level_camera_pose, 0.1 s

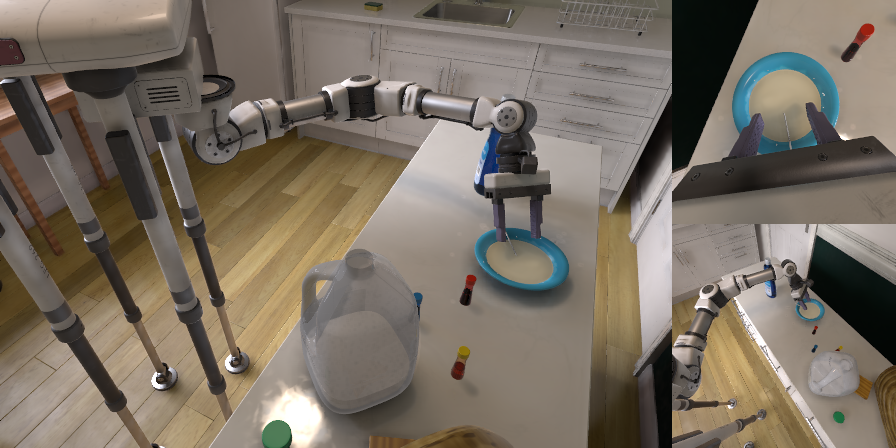R 350 548 632, 7 84 -54, -99 1 -12, 60. Camera 623, -1 63 77, 100 1 0
R588637408507584446401501488060

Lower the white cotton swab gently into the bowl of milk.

R584628409508581442401500488060
